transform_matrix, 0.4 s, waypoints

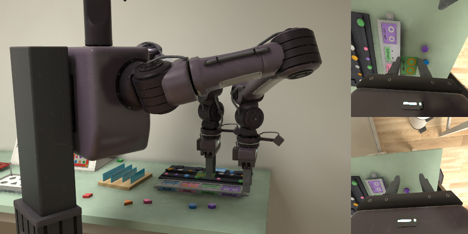R 417 -224 96, 0 0 -100, -84 -54 0, 52. L 417 -73 96, 0 0 -100, -84 -54 0, 46. Base. Camera -431 -877 497, 64 74 -18, 75 -66 -1
right matrix: 0.544 -0.839 -0.002 0.417 -0.839 -0.544 0.000 -0.224 -0.001 0.002 -1.000 0.096; gripper: 0.052
left matrix: 0.541 -0.841 0.004 0.417 -0.841 -0.541 0.003 -0.073 0.000 -0.005 -1.000 0.096; gripper: 0.046
base: 0.000 0.000 0.000

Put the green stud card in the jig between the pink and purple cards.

right matrix: 0.546 -0.838 0.000 0.416 -0.838 -0.546 -0.008 -0.219 0.007 0.004 -1.000 0.098
left matrix: 0.541 -0.841 0.006 0.416 -0.841 -0.541 -0.004 -0.068 0.006 -0.003 -1.000 0.097; gripper: 0.043
base: -0.001 0.002 0.004
